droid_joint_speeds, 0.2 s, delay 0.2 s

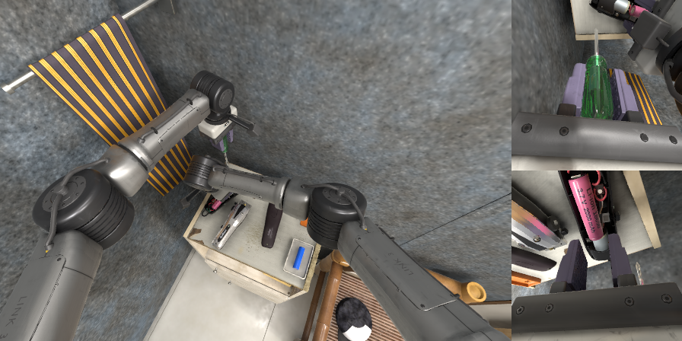R joints 59 -2 -83 57 45 -86 117, 574 29 64, 16 -23 -96, 82 57 0, 28. L joints 76 2 -80 48 73 -88 90, 654 8 210, -1 0 -100, -70 71 0, 28. Torso joints 534. Base. Head -10 60. Camera 226 -12 767, 49 -9 -87, -17 -98 0

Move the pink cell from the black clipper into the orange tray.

[-0.02, 0.00, -0.02, -0.02, -0.02, 0.06, -0.08, 0.70, 0.00, 0.00, 0.00, 0.01, 0.00, 0.00, 0.00, 1.00, 0.000, 0.000, 0.000, 0.00, 0.00, 0.00]
